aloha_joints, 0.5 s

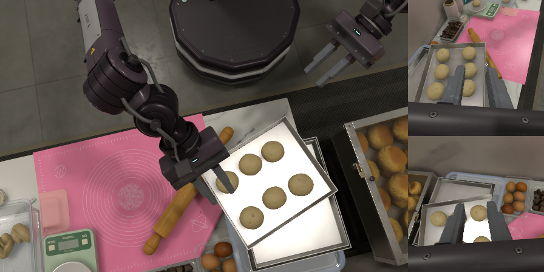R joints 61 41 -33 70 -67 -19 -102, 728 -265 437, 65 36 -67, 32 -93 -19, 27. L joints 59 44 -57 109 -49 -7 -119, 541 -15 425, 37 -76 -54, -93 -32 -19, 27. Torso joints 508. Camera 772 -306 1103, -23 5 -97, 23 97 0
[1.034, 0.773, -0.990, 1.909, -0.858, -0.119, -2.077, 0.25, 1.072, 0.721, -0.569, 1.220, -1.171, -0.334, -1.783, 0.25, 0.508]

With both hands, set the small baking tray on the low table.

[1.048, 0.770, -0.984, 1.912, -0.871, -0.118, -2.062, 0.25, 1.088, 0.720, -0.568, 1.214, -1.184, -0.336, -1.778, 0.25, 0.455]
